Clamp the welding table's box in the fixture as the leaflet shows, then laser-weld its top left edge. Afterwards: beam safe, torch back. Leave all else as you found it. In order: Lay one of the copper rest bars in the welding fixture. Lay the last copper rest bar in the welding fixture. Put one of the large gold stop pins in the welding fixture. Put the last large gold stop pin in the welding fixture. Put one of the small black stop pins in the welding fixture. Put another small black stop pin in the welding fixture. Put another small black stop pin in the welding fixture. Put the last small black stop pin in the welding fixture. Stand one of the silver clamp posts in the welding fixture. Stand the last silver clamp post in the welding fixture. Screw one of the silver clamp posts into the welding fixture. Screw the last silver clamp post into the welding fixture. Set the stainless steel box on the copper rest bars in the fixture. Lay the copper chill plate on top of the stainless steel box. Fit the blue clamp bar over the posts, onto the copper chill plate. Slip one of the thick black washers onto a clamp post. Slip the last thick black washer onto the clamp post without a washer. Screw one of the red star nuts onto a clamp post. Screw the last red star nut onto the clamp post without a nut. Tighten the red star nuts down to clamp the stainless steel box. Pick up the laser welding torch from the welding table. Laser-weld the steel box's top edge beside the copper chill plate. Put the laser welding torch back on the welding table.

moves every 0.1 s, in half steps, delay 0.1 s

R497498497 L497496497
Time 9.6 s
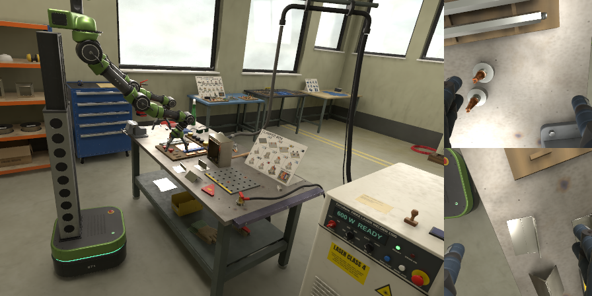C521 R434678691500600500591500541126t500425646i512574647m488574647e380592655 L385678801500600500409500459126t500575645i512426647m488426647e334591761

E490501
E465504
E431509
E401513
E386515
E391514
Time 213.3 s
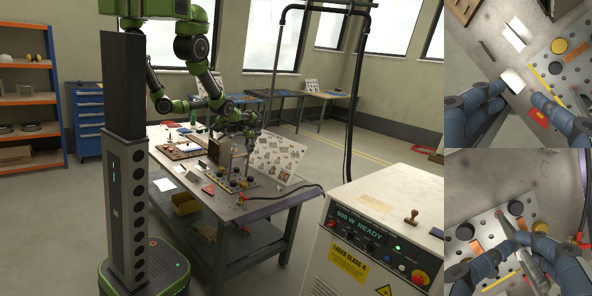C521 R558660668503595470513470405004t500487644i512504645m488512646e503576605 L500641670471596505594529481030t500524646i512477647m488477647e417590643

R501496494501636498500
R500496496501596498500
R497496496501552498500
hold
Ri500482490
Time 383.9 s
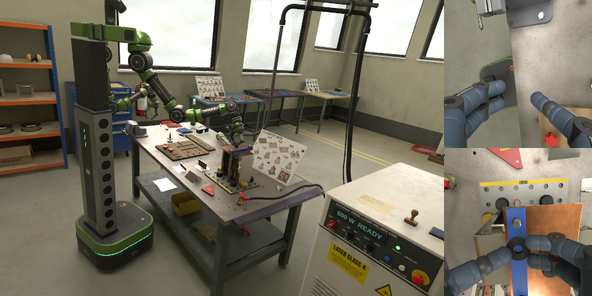C521 R532645648499600500438499578015t500484629i512516631m488517631e437608666 L359657799474596488587529541030t500524646i512477647m488477647e299628743

hold
R498498499
R495498497i500491495
R486502489
R474506481499500497500
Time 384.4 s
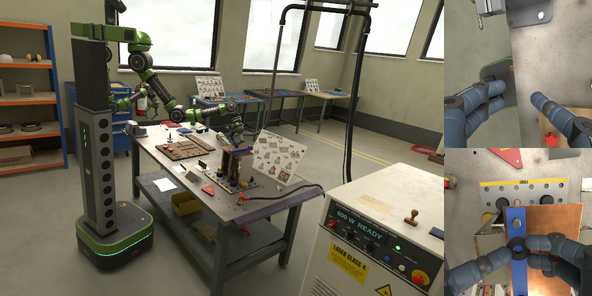C521 R532645648499600500437499578015t500484629i512516631m488517631e437609665 L359657798474596488587529541030t500524646i512477647m488477647e299628743

R471514479
R476516482
R486512489
R492506495
hold
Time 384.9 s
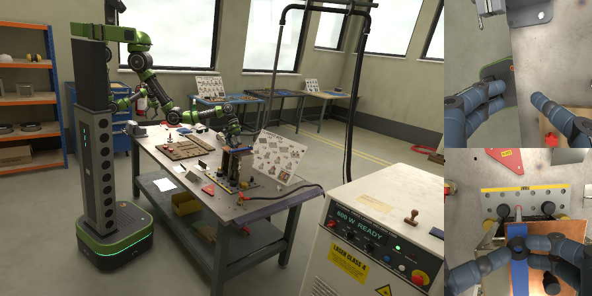C521 R528648645500600500437500578015t500484629i512516631m488517631e432612664 L359657798474596488587529541030t500524646i512477647m488477647e299628743

hold
R497496501
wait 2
R497502501
R497506501
R496510500
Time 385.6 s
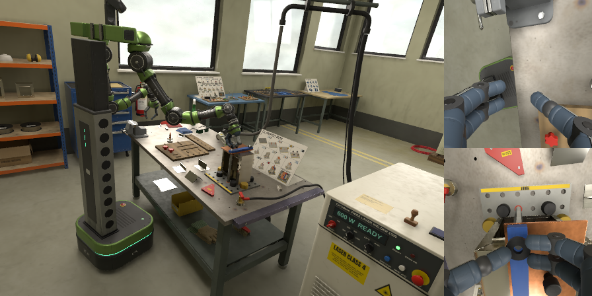C521 R528648645500600500437500578015t500484629i512516631m488517631e432612664 L359657798474596488587529541030t500524646i512477647m488477647e299628743

R496514500
R496516500
R496518500
R498512499
hold
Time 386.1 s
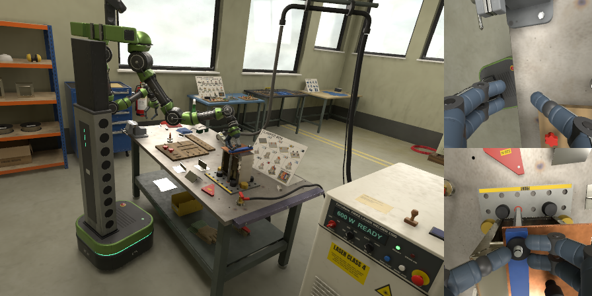C521 R528652645500600500437500578015t500484629i512516631m488517631e431612664 L359657798474596488587529541030t500524646i512477647m488477647e299628743

hold
hold
Rt500508495i500493497m500495498
Rt500503498i500497499m500498499
Rt500499500i500501500m500501500
Rt500497500i500502500m500502500
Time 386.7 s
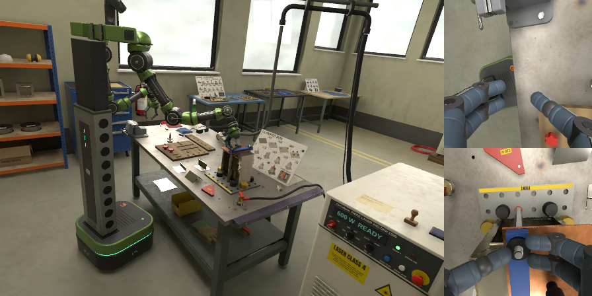C521 R528652645500600500437500578015t500484628i512516631m488517631e432612664 L359657798474596488587529541030t500524646i512477647m488477647e299628743

Rt500496501i500504500m500504500
Rt500495501i500505500m500505500
Rt500494501i500505500m500505500
hold
hold
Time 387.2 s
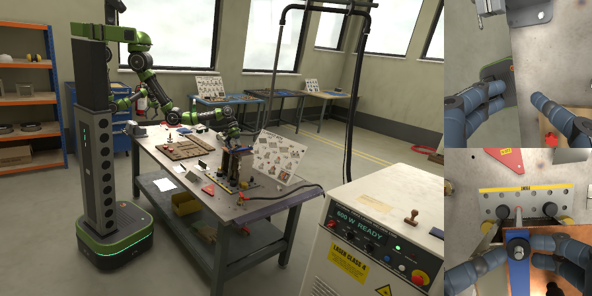C521 R528652645500600500437500578027t500478629i512522631m488522631e432612664 L359657799474596488587529541030t500524646i512477647m488477647e299628743

hold
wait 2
R496494500
R496476500
R497454501
R497434501
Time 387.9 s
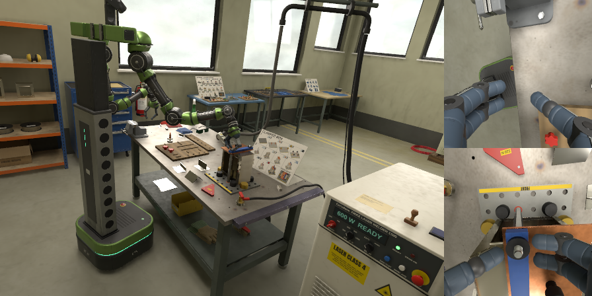C521 R528649645500600500438500578030t500476630i512523631m488523631e432612664 L359657798474596488587529541030t500524646i512477647m488477647e299628743

R497426501
R497444501
R498468499
hold
hold
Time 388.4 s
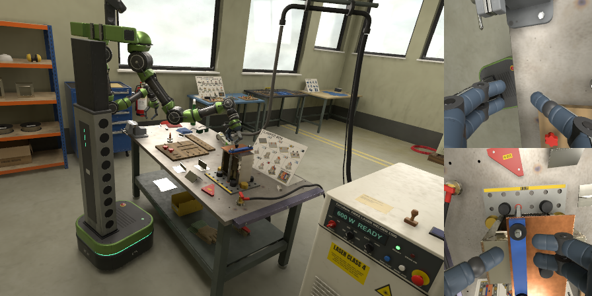C521 R528640645500600500437500578030t500476630i512523631m488523631e434610664 L359657799474596488587529541030t500524646i512477647m488477647e299628743

hold
Rt500499500
Rt500493506i500506505m500505505
Rt500477515i500521514m500521514
Rt500461516i500539516m500539516
Rt500461510i500543509m500542509
hold
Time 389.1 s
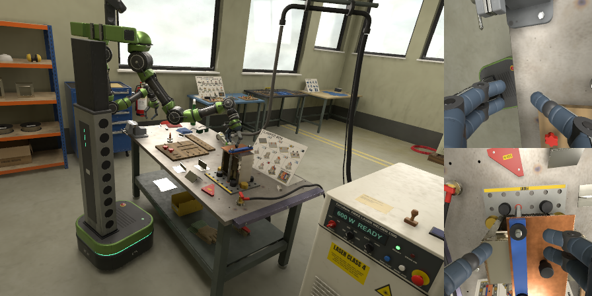C521 R528640645500600500437500578090t500446646i512553647m488553648e434610664 L359657799474596488587529541030t500524646i512477647m488477647e299628743

Rt500486498m500513498
Ri500504499
hold
R492496505t500503500i500496500m500496500
R468494532497490501500t500512500i500488500m500487500
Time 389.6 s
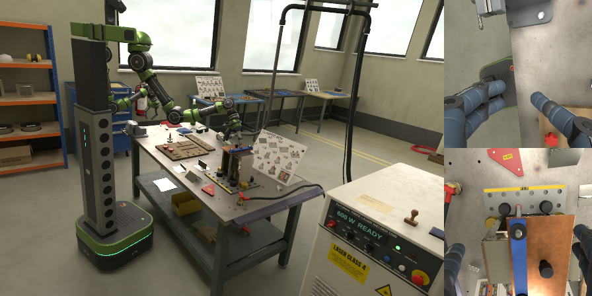C521 R528640645500600500437500578126t500426645i512574647m488573646e434610664 L359657799474596488587529541030t500524646i512477647m488477647e299628743

R436492564494480501500t500512500i500488500m500488500
R408494591494470501500t500511500i500489500m500489500
R390498601494468501500t500511500i500489500m500489500
R381506603494466501500t500511500i500489500m500488500
R378514601496466502500t500511500i500489500m500489500
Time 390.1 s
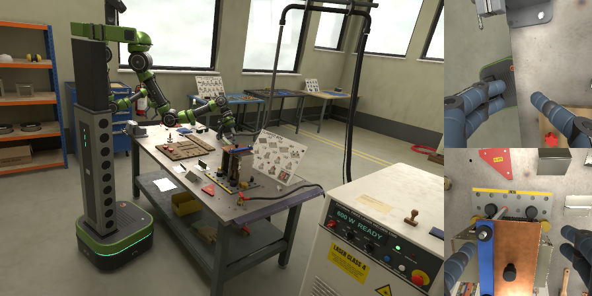C521 R513639660500600496426503567094t500444646i512555647m488554647e418620671 L359657799474596488587529541030t500524646i512477647m488477647e299628743

R377522598496466502500t500511500i500489500m500488500
R377528595499468502500t500511500i500489500m500488500
R378534593501468503500t500511500i500489500m500490500
R379538592501466503500t500502500i500498500m500498500
R379544592502464504500t500508499i500494499m500493499
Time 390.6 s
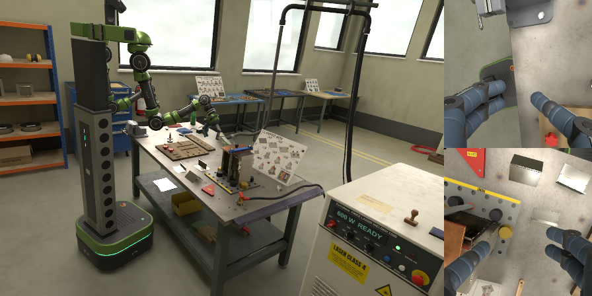C521 R488645680501600494412504547061t500460646i512539647m488538647e394627672 L359657799474596488587529541030t500524646i512477647m488477647e299628743

R381548593502462504500t500502500i500498500m500498500
R381550593502460504500t500508498i500493499m500494499
R385552593502458504500t500500499i500499500m500501500
R386554592505454503500t500499500m500501500
R388558593505452503500
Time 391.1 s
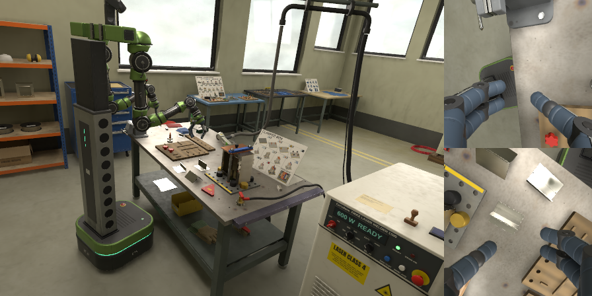C521 R463655700501600494402502520052t500465645i512535646m488534646e374629665 L359657799474596488587529541030t500524646i512477647m488477647e299628743

R388560593505450503500
R390562594504448505500
R390564594504446505500
R391564595505444503500
R393566596505442503500
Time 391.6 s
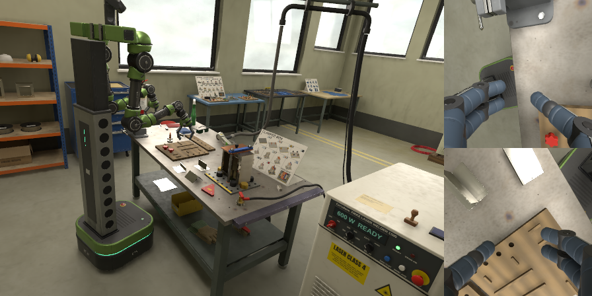C521 R440667719500600496401500483055t500463645i512535647m488535646e367627654 L359657799474596488587529541030t500524646i512477647m488477647e299628743

R394566594505442503500
R398564592505444503500
R405564584506448501500
R427562568504460500500
R451560545504472500500
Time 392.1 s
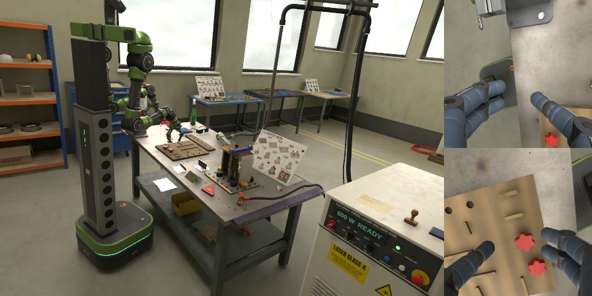C521 R420681738501600498416500446055t500463645i512535647m488535646e371627650 L359657799474596488587529541030t500524646i512477647m488477647e299628743

R475542525
hold
hold
hold
hold
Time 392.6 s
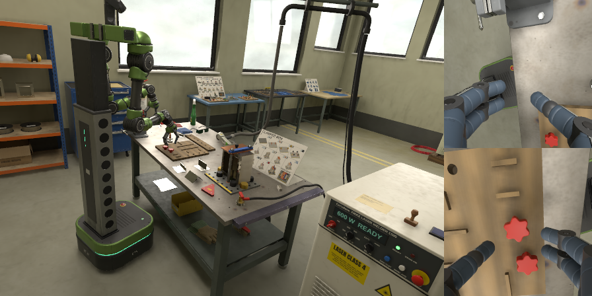C521 R415688743500600500421500439055t500463645i512535647m488535646e372627651 L359657799474596488587529541030t500524646i512477647m488477647e299628743

hold
hold
R501500498
hold
hold
R500500500
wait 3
R500508500500514500500
R501516498500530500500
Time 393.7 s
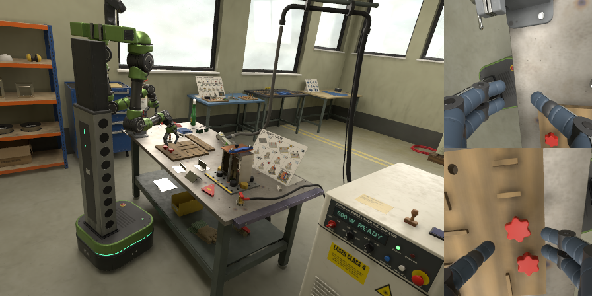C521 R415688743500600500421500439055t500463645i512535647m488535646e372627651 L359657799474596488587529541030t500524646i512477647m488477647e299628743

R501524498500542500500
R501528498500546500500
R501530498500544500500
R501534498500540500500
R501544498500528500500
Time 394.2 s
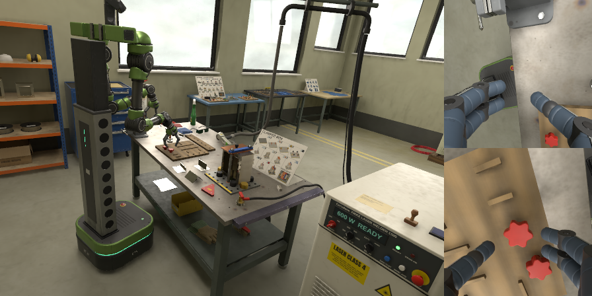C521 R416693743500600500407500465055t500463645i512535647m488535646e374628655 L359657799474596488587529541030t500524646i512477647m488477647e299628743

R498550499500518500500
R498538499
hold
hold
hold
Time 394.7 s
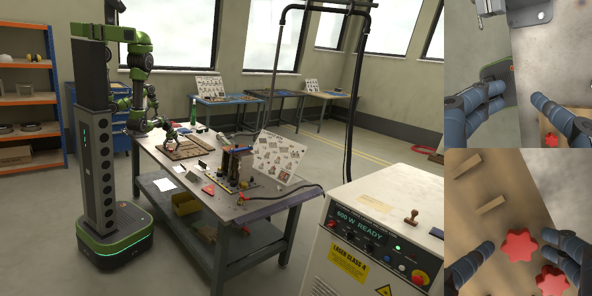C521 R416701743500600500403500475055t500463645i512535647m488535646e375628657 L359657799474596488587529541030t500524646i512477647m488477647e299628743

hold
Rt500505500i500495500m500495500
hold
Rt500505500i500495500
Rt500505500i500495500m500495500
Rt500505500i500495500
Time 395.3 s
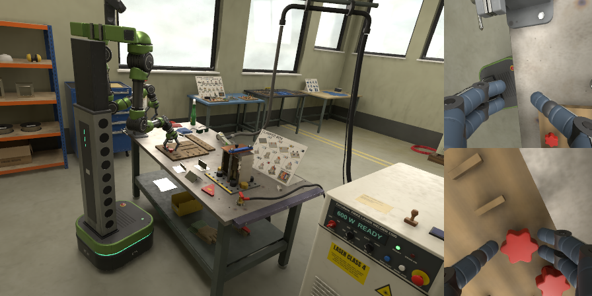C521 R416701743500600500403500475044t500469645i512530647m488530646e375628657 L359657799474596488587529541030t500524646i512477647m488477647e299628743

Rt500505500i500495500m500495500
Rt500505500i500495500m500496500
Rt500499500i500495500m500499500
Rt500507498i500495499m500496499
Rt500520493i500486496m500486496
Rt500525490i500483494m500482494
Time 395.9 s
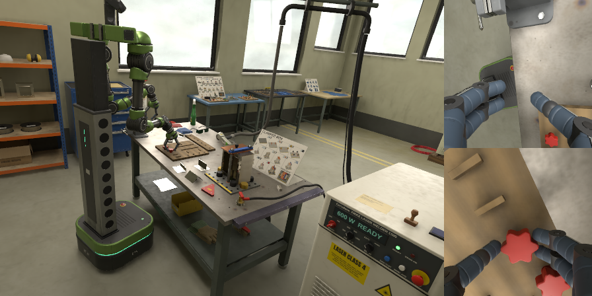C521 R416701743500600500403500475036t500473645i512525647m488526646e375628657 L359657799474596488587529541030t500524646i512477647m488477647e299628743

Rt500523491i500482493
R501482498i500480493m500480494
R504452498
R525424490497504501500
R560412476494510501500
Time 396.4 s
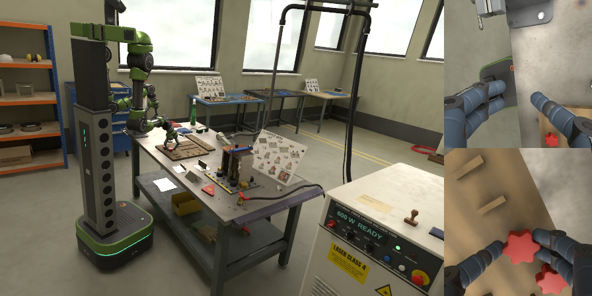C521 R417697743500600500403500475033t500475644i512525646m488526646e375628656 L359657799474596488587529541030t500524646i512477647m488477647e299628743

R595414461492516502500
R616420450492520502500t500523491i500479493m500479493
R625426444492522502500t500526490i500477492m500476492
R629430441492522502500t500529488i500474491m500474491
R631432438492520502500t500530487i500473490m500473490
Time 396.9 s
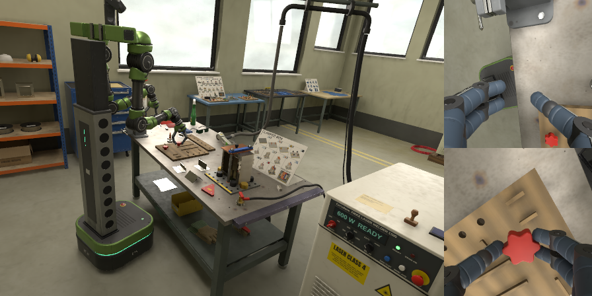C521 R437680734497600495401497487033t500475644i512525646m488526646e375629663 L359657799474596488587529541030t500524646i512477647m488477647e299628743

R632434436493520503500
R633436435496518502500
R631438434496518502500
R631440434499516502500
R633442435499514502500
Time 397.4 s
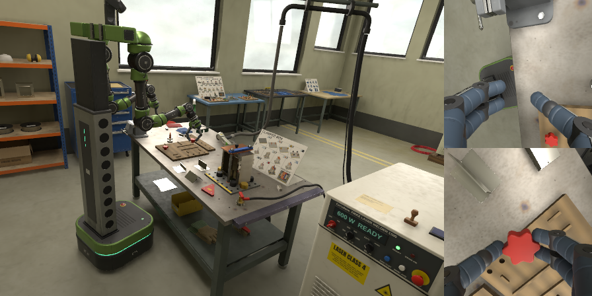C521 R465667721494600493400494501033t500476644i512525646m488526646e386628674 L359657799474596488587529541030t500524646i512477647m488477647e299628743

R635442436500512500500
R635444436500510500500
R634444437501510498500
R635446438502508497500
R635448438502508497500
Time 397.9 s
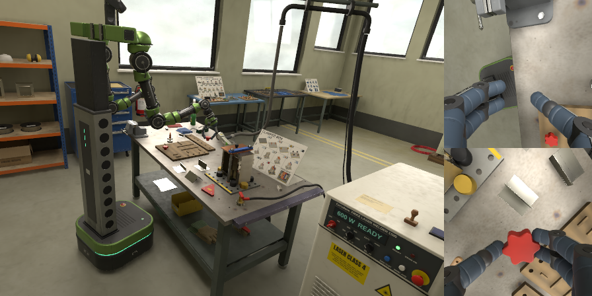C521 R493655708492599494401492509033t500476644i512525646m488526646e407624680 L359657799474596488587529541030t500524646i512477647m488477647e299628743

R637452439503506495500
R637454439503506495500
R637456439503506495500
R636460437503506495500
R636464434503506495500
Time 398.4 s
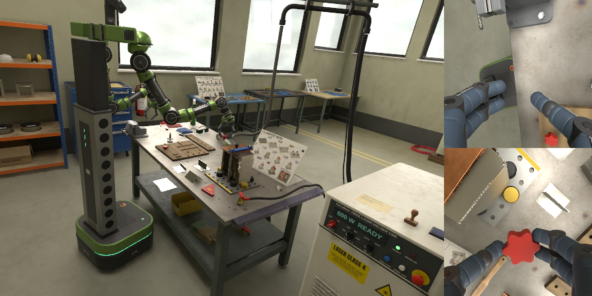C521 R523646695494600497401494514033t500476644i512525646m488526646e430612680 L359657799474596488587529541030t500524646i512477647m488477647e299628743

R633468430504506493500
R632470425503506492500
R624474422503506492500
R612478419501506491500
R582484433503504492500
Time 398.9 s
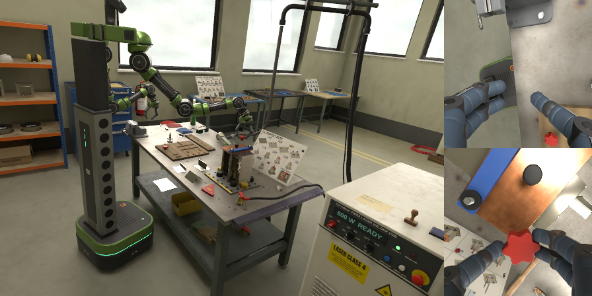C521 R551640680496600499402497518033t500476644i512525646m488526646e452593674 L359657798474596488587529541030t500524646i512477647m488477647e299628743

R546488460
R515494483
hold
Rt500525491i500478492m500477492
Rt500520493i500481493m500480493
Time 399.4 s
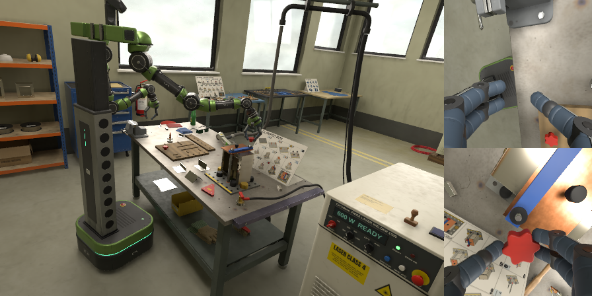C521 R560639673499600500402499519033t500476644i512525646m488526646e456588672 L359657799474596488587529541030t500524646i512477647m488477647e299628743

hold
Rt500521493m500480494
hold
R494496501
hold
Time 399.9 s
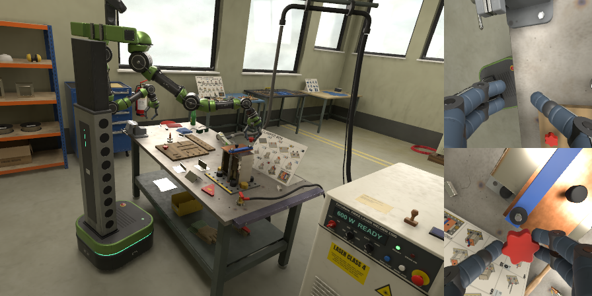C521 R560639673499600500402499519033t500475644i512524646m488526646e456588672 L359657798474596488587529541030t500524646i512477647m488477647e299628743

hold
hold
hold
R493498481
R492500464498502499500
R489504458
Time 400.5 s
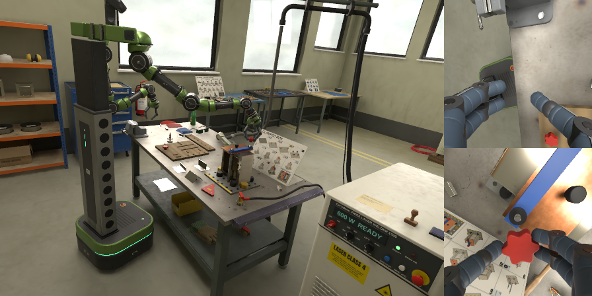C521 R559639671499600500402500519033t500475644i512524646m488526646e455589671 L359657799474596488587529541030t500524646i512477647m488477647e299628743

R492508464
R492512479
R495514490
R495512497
R496512500
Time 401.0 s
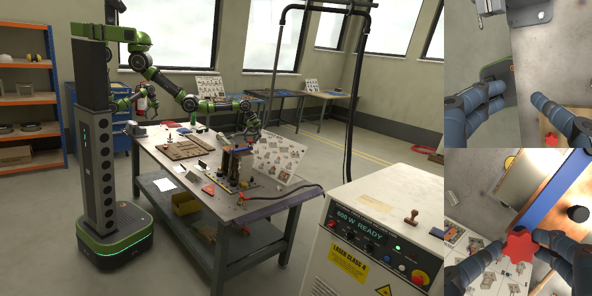C521 R558642666500600499402500520033t500475644i512524646m488526646e454590669 L359657798474596488587529541030t500524646i512477647m488477647e299628743

hold
Rt500525491i500479493m500478493
Rt500528489i500477491m500476491
Rt500531487i500474490m500473490
hold
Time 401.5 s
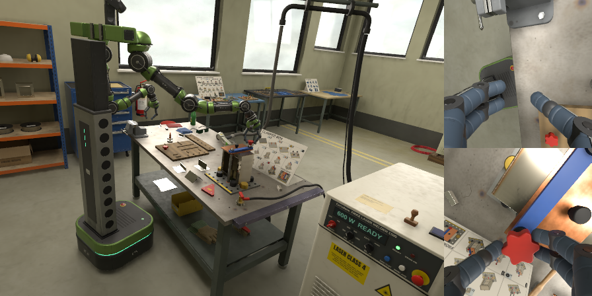C521 R558642666500600499402500520033t500475644i512524646m488525646e455590669 L359657798474596488587529541030t500524646i512477647m488477647e299628743

hold
R496498500
R496490500
R497488501
Rt500528488i500476491m500475491
Rt500522492i500481493m500480493
Rt500521493i500482494m500481494
